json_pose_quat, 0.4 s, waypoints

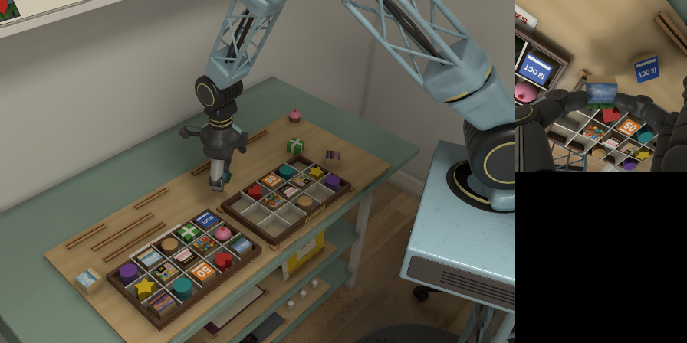R 662 -38 96, 2 -6 -100, 23 -97 6, 34, tips 0 -30 158, 30 115 165, 0 27 161, -30 115 165. Base. Camera 170 917 987, 30 -72 -63, -92 -40 2
{"arm": {"position": [0.662, -0.038, 0.096], "rotation": [0.030, 0.992, 0.118, 0.006], "gripper": 0.034, "thumb": [0.000, -0.030, 0.158], "index": [0.030, 0.115, 0.165], "middle": [0.000, 0.027, 0.161], "ring": [-0.030, 0.115, 0.165]}, "base": [0.000, 0.000, 0.000]}

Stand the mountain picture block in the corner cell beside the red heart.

{"arm": {"position": [0.613, -0.030, 0.083], "rotation": [0.038, 0.990, -0.137, -0.002], "gripper": 0.030, "thumb": [0.000, -0.028, 0.157], "index": [0.030, 0.115, 0.164], "middle": [0.000, 0.025, 0.160], "ring": [-0.030, 0.115, 0.164]}}
